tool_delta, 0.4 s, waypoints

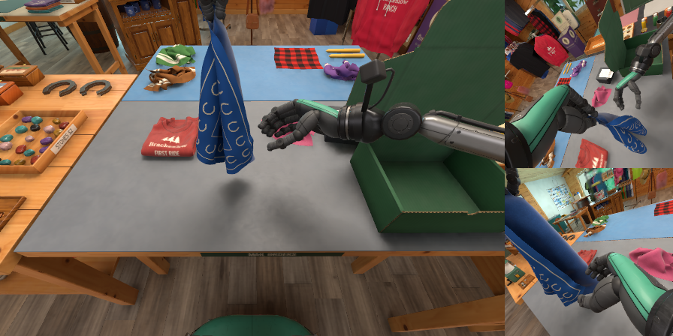R 35 285 329, -85 50 -19, -22 0 97, 44, tips 15 18 125, 21 76 125, 4 76 125, -13 77 122, -28 79 109. L -50 78 355, 0 100 0, -76 0 -65, 0, tips 14 -36 126, 25 -47 125, 3 -50 126, -13 -47 122, -27 -49 109. Base. Head 0 43. Camera 497, 0 76 65, 100 0 0

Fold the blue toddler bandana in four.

R506503511519500489499t500500500i500500500r500500500l500500500 L500500500t503473490i495510496m501507496r500500500l500500500 B500500500
